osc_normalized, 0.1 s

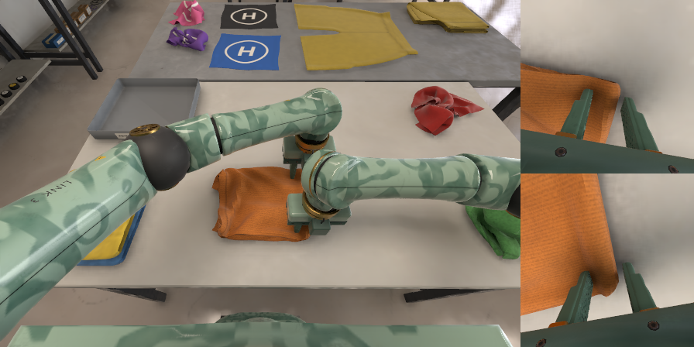R 341 -108 21, 1 0 -100, 0 -100 0, 37. L 486 -108 22, 0 0 -100, 1 -100 0, 36. Base. Head 0 56. Camera 157 0 512, 56 0 -83, 0 -100 0

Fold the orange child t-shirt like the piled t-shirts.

[0.001, 0.000, -0.003, 0.000, 0.000, 0.000, 0.32, 0.000, 0.001, -0.005, 0.000, 0.000, 0.000, 0.35, 0.000, 0.000, 0.000, 0.000, 0.000]
